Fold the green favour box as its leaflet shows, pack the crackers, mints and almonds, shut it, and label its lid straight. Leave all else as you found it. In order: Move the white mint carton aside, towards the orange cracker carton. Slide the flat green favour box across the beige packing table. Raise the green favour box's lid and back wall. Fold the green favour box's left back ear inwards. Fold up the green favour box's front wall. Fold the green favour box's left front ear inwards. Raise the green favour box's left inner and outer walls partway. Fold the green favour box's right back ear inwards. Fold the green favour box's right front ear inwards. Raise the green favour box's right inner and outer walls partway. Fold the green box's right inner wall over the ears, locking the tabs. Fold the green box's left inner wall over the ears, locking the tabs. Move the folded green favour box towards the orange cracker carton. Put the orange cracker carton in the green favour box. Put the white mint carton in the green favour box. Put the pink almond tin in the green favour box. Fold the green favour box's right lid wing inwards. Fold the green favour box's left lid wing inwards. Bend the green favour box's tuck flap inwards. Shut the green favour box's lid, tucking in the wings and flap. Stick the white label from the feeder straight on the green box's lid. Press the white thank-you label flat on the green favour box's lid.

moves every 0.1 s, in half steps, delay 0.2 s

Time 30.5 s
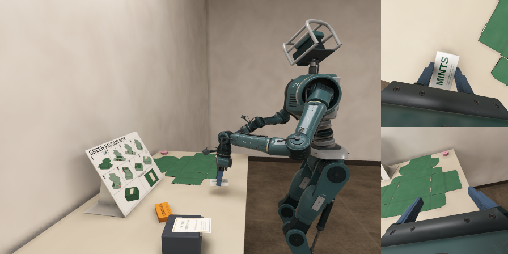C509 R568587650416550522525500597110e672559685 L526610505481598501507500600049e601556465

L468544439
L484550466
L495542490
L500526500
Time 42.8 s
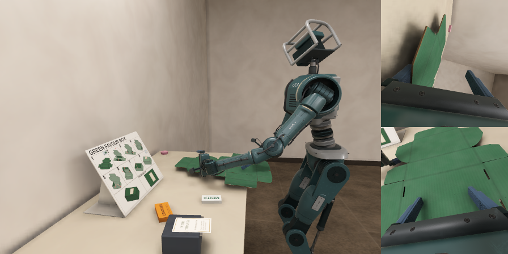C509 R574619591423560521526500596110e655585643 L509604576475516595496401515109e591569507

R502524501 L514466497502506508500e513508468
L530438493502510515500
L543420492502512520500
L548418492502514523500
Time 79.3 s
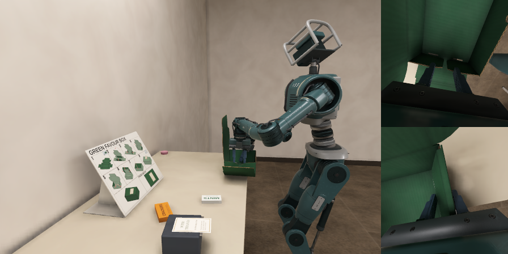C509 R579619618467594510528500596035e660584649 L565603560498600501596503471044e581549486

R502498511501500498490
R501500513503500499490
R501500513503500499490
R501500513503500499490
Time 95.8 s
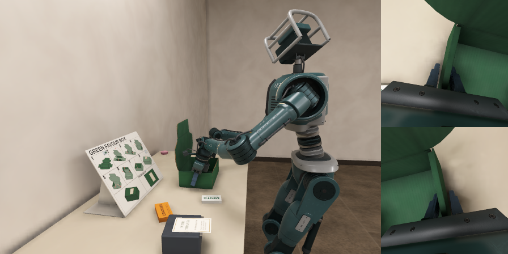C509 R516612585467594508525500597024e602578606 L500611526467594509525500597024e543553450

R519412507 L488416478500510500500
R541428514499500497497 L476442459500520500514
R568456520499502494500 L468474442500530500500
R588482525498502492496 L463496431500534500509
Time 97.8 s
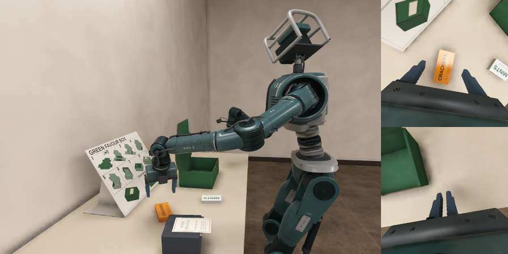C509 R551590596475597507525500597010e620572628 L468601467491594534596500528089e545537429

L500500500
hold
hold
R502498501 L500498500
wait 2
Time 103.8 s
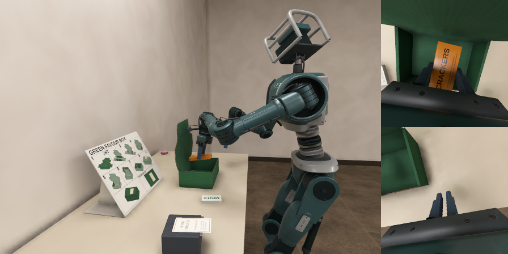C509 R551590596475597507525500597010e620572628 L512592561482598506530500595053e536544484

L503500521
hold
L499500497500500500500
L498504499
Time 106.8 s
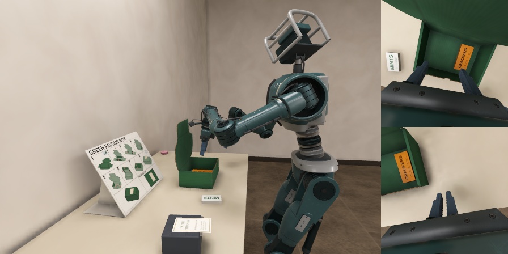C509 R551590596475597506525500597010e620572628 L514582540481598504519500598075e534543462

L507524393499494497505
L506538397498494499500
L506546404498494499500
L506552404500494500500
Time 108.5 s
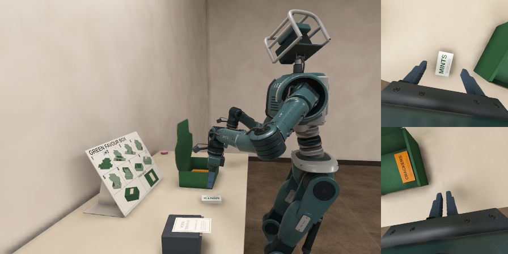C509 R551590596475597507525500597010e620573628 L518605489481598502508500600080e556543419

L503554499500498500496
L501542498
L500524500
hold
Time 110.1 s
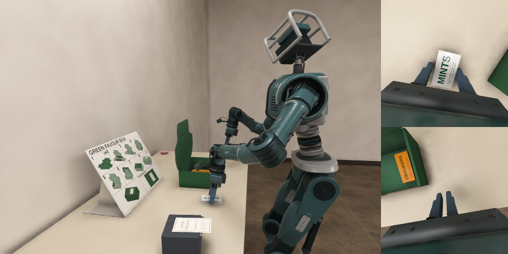C509 R551590596475597507525500597010e620573628 L519620489481598501506500600056e557548421

hold
L500500500500500500496
hold
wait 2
L500462500
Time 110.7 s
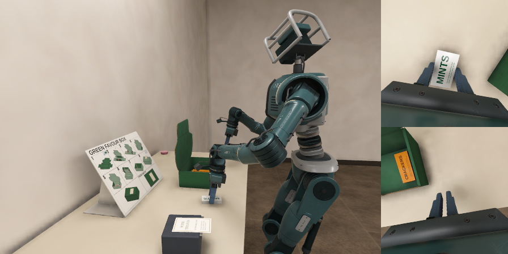C509 R551590596475597507525500597010e620573628 L519620489481598501506500600049e557548421

L499424502
L497402508
L496404517500502500500e480470502
L489418543500504500500e464484527
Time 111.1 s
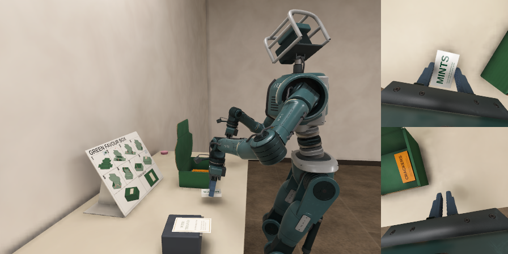C509 R551590596475597507525500597010e620573628 L519608490481598501506500600049e556544419

L485440569500506500500e451500554
L480460587500508500500
L478474595500508500500
L476484601500508500500
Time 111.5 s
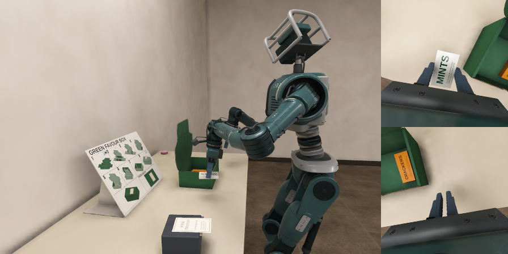C509 R551590596475597507525500597010e620572628 L516594502481598502510500600049e547543429

L476490601500508500500
L476494601502510501500
L477498599501510503500
L477502599500508500500
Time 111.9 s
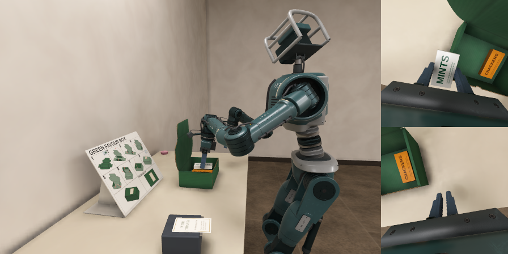C509 R551590596475597507525500597010e620572628 L511591523482598503516500599049e539546449

L476504601500508500500
L478506598502508501500e487490591
L481506585502508501500
L488504552
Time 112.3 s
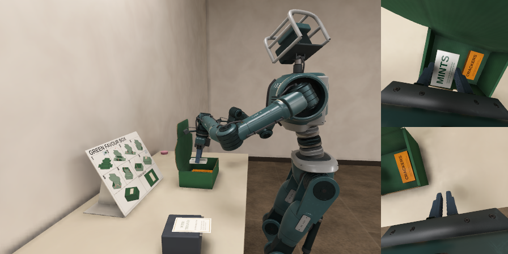C509 R551590596475597507525500597010e620572628 L506592544482598504522500598049e535545470

L495502518
hold
R500500500
L497506501
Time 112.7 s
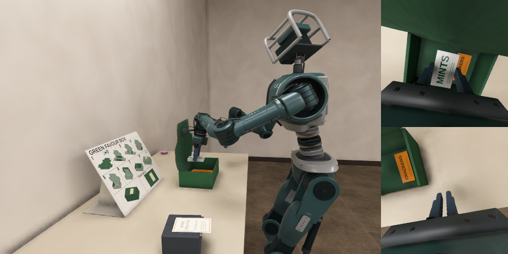C509 R551590596475597507525500597010e620573628 L505593551482598505524500597049e534545476

L486532503
L478560505
L481582504
L489586502
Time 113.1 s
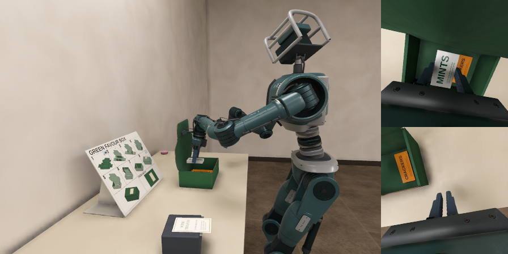C509 R551590596475597507525500597010e620573628 L502599552482598504524500597049e536547478

L500578500
L500562500
L500546500
L500534500499500502510
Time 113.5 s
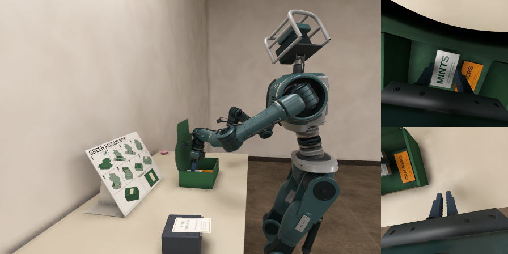C509 R551590596475597507525500597010e620573628 L501615552482598505524500597049e539553480

L500518500
hold
L500500500
hold
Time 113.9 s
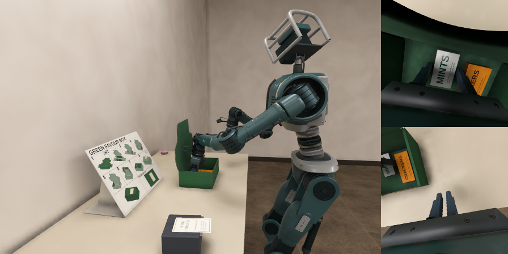C509 R551590596475597507525500597010e620573628 L501620552481598504524500597059e540554481

hold
R517500540503508502505e532466546 L500462500e488480490
R535502579506518506511e565432584 L500422500
R547502601507522507500e588422582 L500400500
R548500604506522506506 L504402498501500498496
R548500607507524507500 L508410479500500500500
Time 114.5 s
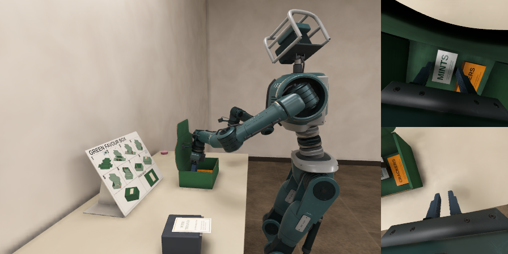C509 R556590607473596512533498594021e632562641 L501610552481598504524500597059e537549479

R548502607508524505506 L519426460500500500496
R547500606508524505500e587422527 L530456434501500503496
R545498604509524508506e583460496 L538482415501500503496
R546500603509524508500e583492474 L543498406501502503496
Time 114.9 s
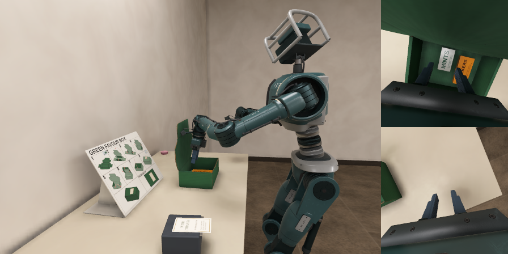C509 R565590626471594520547495588033e647550648 L503593548481598505524500597053e535545473

R548502607510524506506e576508466 L545498408501502503496
R549502609510524506500 L545498408499500502496
R552502609508524505506 L545498408499500502496
R551500606508526505500 L543498406501500503496e538484403
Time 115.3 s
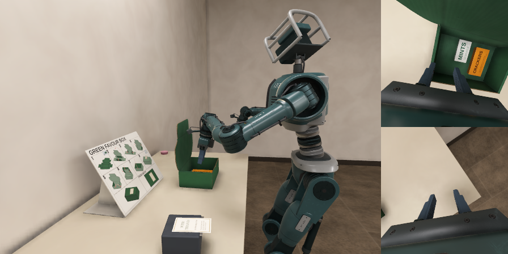C509 R575590651470590532563493577045e667545643 L513590527478597506525500597043e539546448

R549500605510526506505 L543498406501500503496
R550502608510524506500 L544500409499500502496
R551502606508524505506 L538498422499500502496
R549502605508524505500 L523498453500500500496
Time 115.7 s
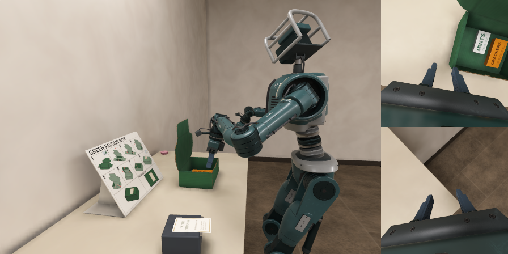C509 R586590673473586542576492564056e675548636 L522590507475597506525500597035e548542427

R548502607510524506506e507504493 L509500482500500500496
R548502607510524506500e501502498 L501502498500500500496
R549500605510524506506e496502502 L499500502500500500496
R549498602509524508500e490502505 L500500500500500500496
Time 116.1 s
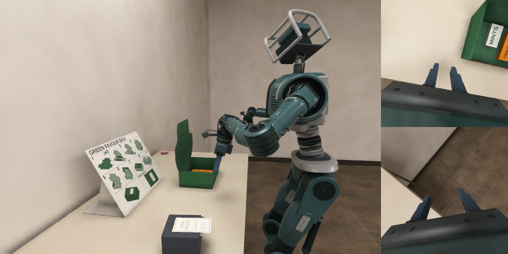C509 R597590695477582552586493550069e677550634 L526590499475596507525500597027e552540421

R550498603507524507506 L500500500500500500496
R549498605508524505500 L500500500498500499496
R548500604510524506506 L498500499498500499496
R548500604510524506500 L497500501500500500496
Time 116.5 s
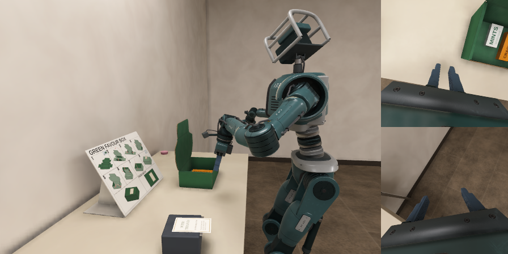C509 R607590717482578560594495534081e673550636 L526589499475596507525500597019e552540421

R550500603510522506505e469486530 L500500500500500500496
R547498601508522505500 L500500500500500500496
R542498591507520507500 L500500500500500500497
R525498554505512503500
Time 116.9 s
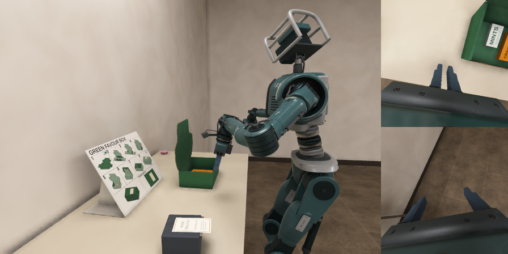C509 R618590739489573568598498517092e667547642 L526590499475597506525500597011e552540421

R510500518
hold
R498500499
hold
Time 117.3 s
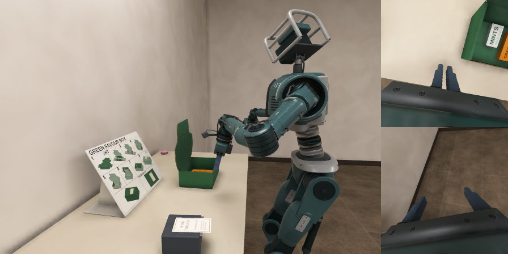C509 R623589749493571570600500510092e663546644 L526589499475597506525500597010e552540421

hold
hold
R497500501
hold
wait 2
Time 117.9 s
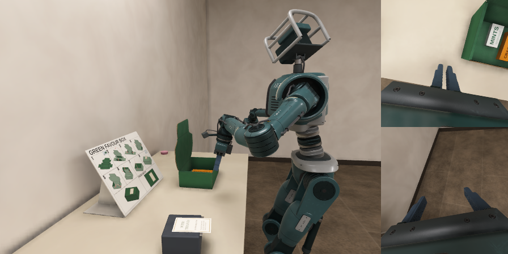C509 R622590749493571570599500510092e663546645 L526590499475597506525500597010e552540421

B499499502
B497496507
B495493515
B492488523
B489484531
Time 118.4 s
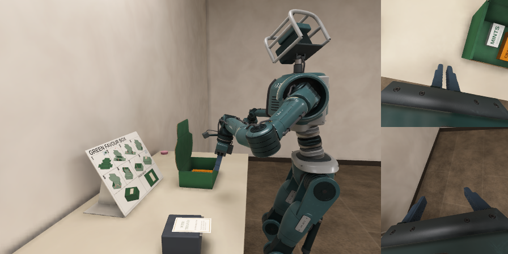C509 R619589749492571570599500512092e662546646 L527590498475597506523500597010e555540421

B486481538
B484477546
B482474552
R500502500 B480471558
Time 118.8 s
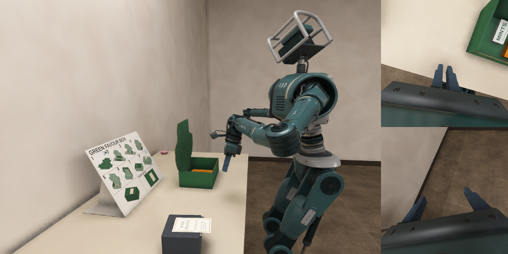C509 R602589753484571569597500523092e655546655 L538590493474597503512500599010e574540419

B478468564
B477465569
B476462574
B475461576
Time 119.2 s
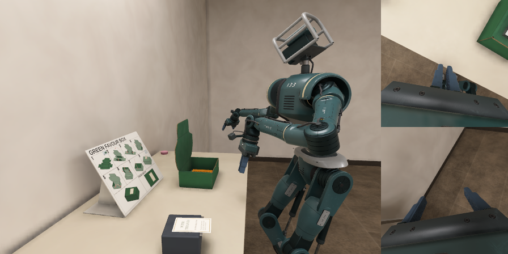C509 R572590755472571565592500540092e642546668 L557590487474597498494500600010e606540422

B474460579
B473459581
B472458582
B473458582
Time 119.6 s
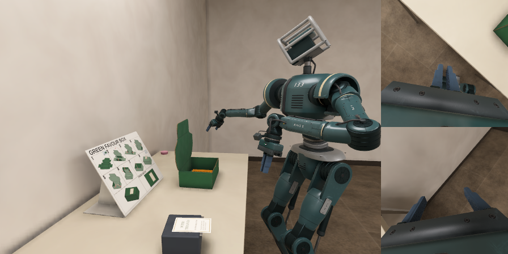C509 R534590749458571557580500560092e623546681 L581590485475597493471500596010e644540433

B473457583
B474459580
B474460578
B475462574
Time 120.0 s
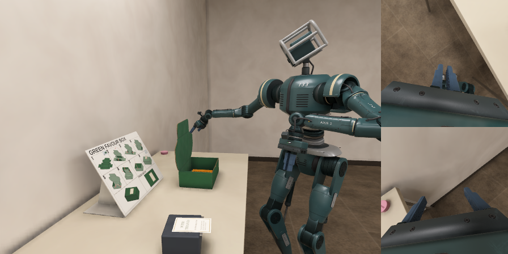C509 R502590737447571547566500575092e606546688 L603590489477597487452500588010e671540447

B476464572
B477466567
B479469562
B481471557
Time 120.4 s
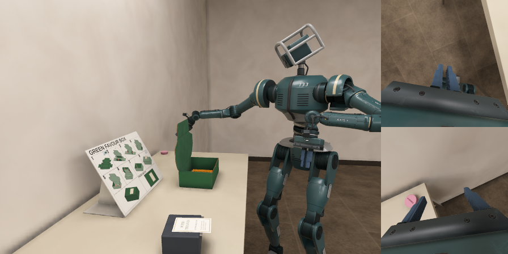C509 R470590715437571533546500589092e579546692 L627589498481597482432500574010e707540478

B483475550
B485479543
B487482536
B490486528
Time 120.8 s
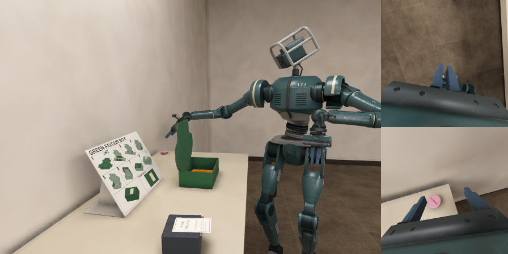C509 R452590697433571523532500595092e563546691 L640589507484597480422500562010e722540499

B493490520
B496494513
hold
hold
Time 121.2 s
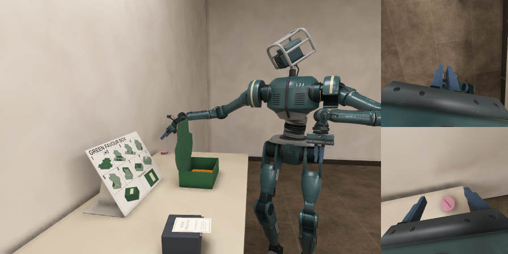C509 R445590689432571518525500597092e557546690 L646589511485597479418500557010e728540509

hold
hold
hold
R499534502499502494497
R499568502496504491496
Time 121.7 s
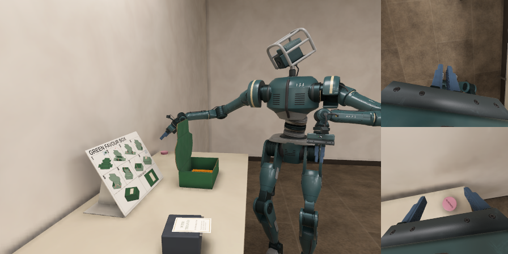C509 R445590688432571518525500597092e557546690 L646590511485597479418500557010e728540509

R496588502496504488500
R497590501496504488496
R499580502498502489500
R502570501498502492496
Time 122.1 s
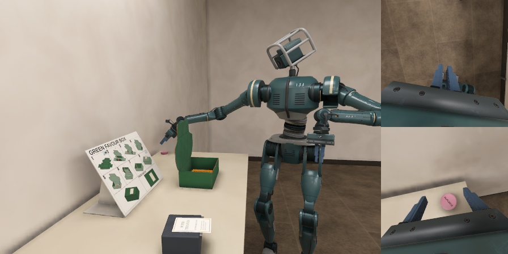C509 R445604689437576518528500596084e552549683 L646590511485597479418500557010e728540509

R499554502
R500542500
R500524500
hold
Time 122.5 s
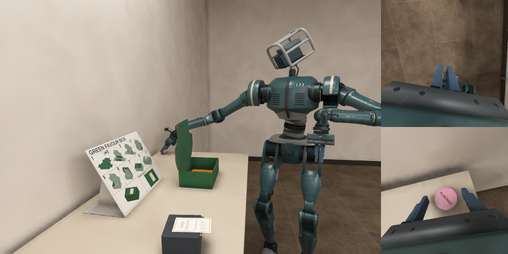C509 R445618689441579518529500596080e549552674 L646590511485597479418500557010e728540509

hold
R500498500500500500496
hold
R500500500500500500496
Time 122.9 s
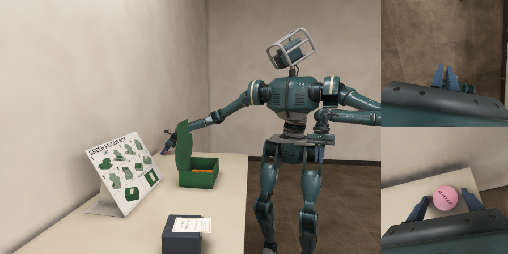C509 R445620689441579518529500596080e548552673 L646590511485597479418500557010e728540509

hold
R500500500500500500496
hold
R500500500500500500496
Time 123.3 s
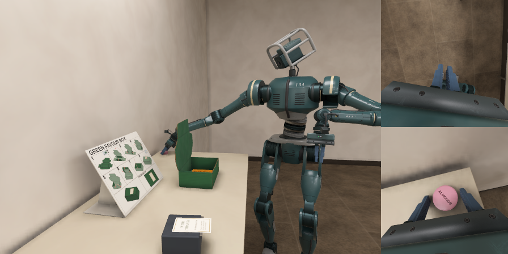C509 R445620689441579518529500596069e548552673 L646590511485597479418500557010e728540509

hold
R500500500500500500496
hold
R500500500500500500496
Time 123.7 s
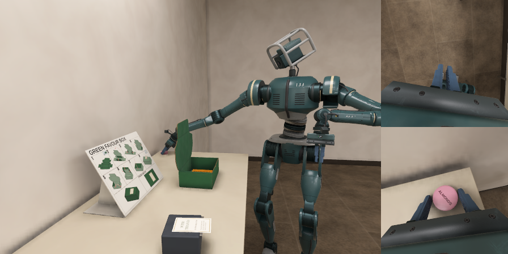C509 R445620689441579518529500596061e548552673 L646590511485597479418500557010e728540509

hold
R500500500500500500496
hold
R500500500500500500496
hold
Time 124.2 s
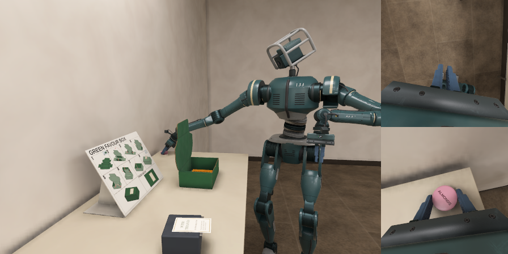C509 R445620689441579518529500596056e548552673 L646590511485597479418500557010e728540509

hold
hold
hold
R501500503
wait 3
R500460500
R501418498
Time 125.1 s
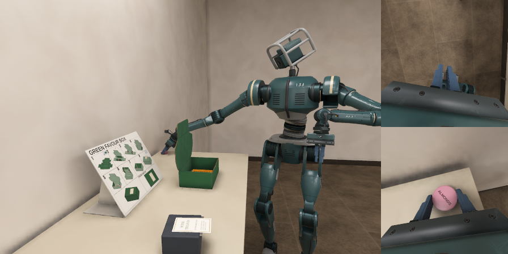C509 R445620689441579518529500596056e548552674 L646590511485597479418500557010e728540509

R507394493
R518402483498500499500
R541426462498500496500
R563452443499500494500
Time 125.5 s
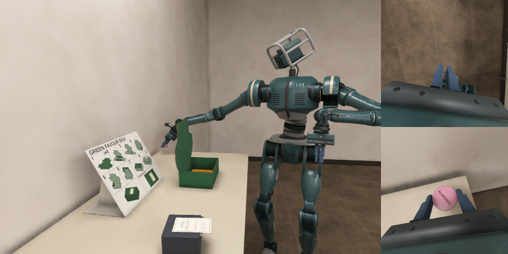C509 R446601687441579517529500596056e553547686 L646590511485597479418500557010e728540509

R578476433499500494500
R581488428499500494500
R581496428497500493500e536518518
R582498427497500493500e529514514
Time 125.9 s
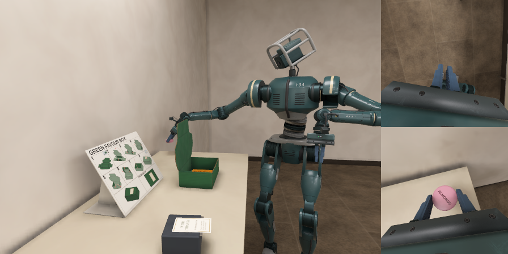C509 R459594676443581517528500596056e560548692 L646590511485597479418500557010e728540509

R582496427497500493500e525514509
R582496427497500493500e521516504
R582498427497500493500e516514501
R583498425497498493500e511512498
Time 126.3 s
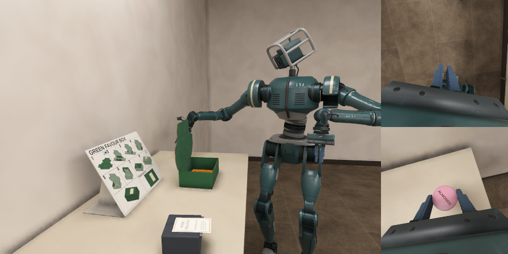C509 R476592661447583516528500596056e566551695 L646589511485597479418500557010e728540509

R583496425497498493500e506512494
R583496425497500493500e499512490
R583498425497500493500e492512486
R582496424497500493500e487512480
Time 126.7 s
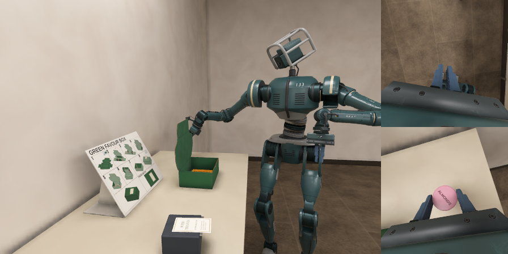C509 R495591644451586515527499596056e569554694 L646590511485597479418500557010e728540509

R580496423497498493500e478512472
R573496419496498491500e470514462
R561498411496500491500e457518444
R549498401496500491500
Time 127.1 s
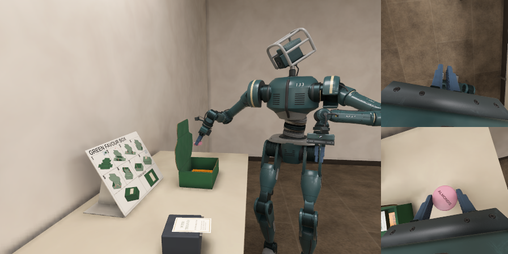C509 R512591628455588513527499596056e565557689 L646590511485597479418500557010e728540509

R531500396496498491500
R515502391495498490500e446512406
R502504392496498491500e452508401
R493504391496498491500e461506397
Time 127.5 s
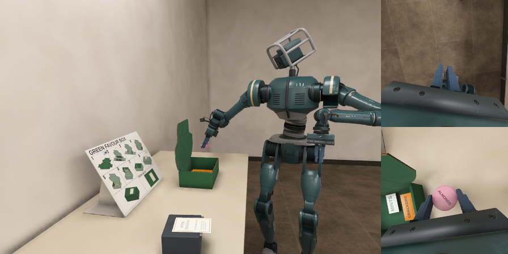C509 R519591607461591511526500596056e554561671 L646590511485597479418500557010e728540509

R493504389496498491500e469504395
R490502389496498491500e481504393
R490504392496498491500e492506393
R492504390496498491500
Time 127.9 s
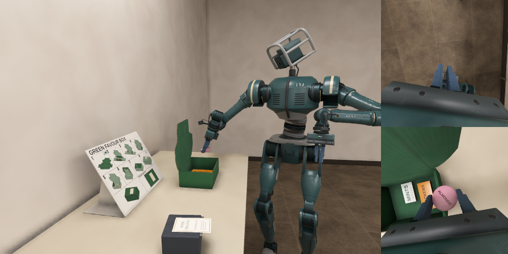C509 R517592584467594510526499597056e547562649 L646589511485597479418500557010e728540509

R490504389496498491500
R492502390496498491500
R492504390495498492500
R492504390495500492500
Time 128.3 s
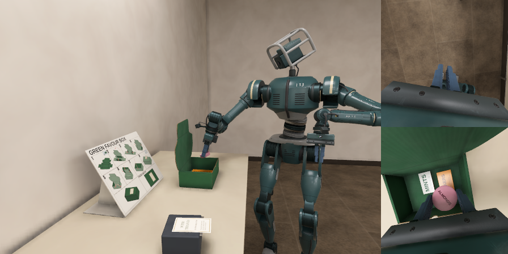C509 R516592561474596508525499597056e548561626 L646590511485597479418500557010e728540509

R491504395496500491500
R491504406495498492500
R494504442496498495500
hold
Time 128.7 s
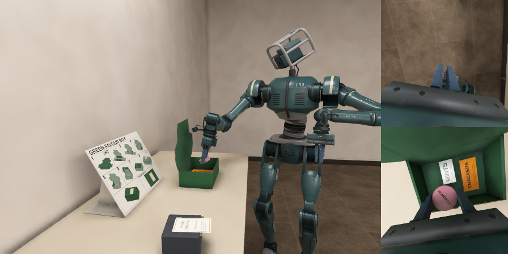C509 R514593539481598506524499597056e551554605 L646590511485597479418500557010e728540509

hold
hold
hold
hold
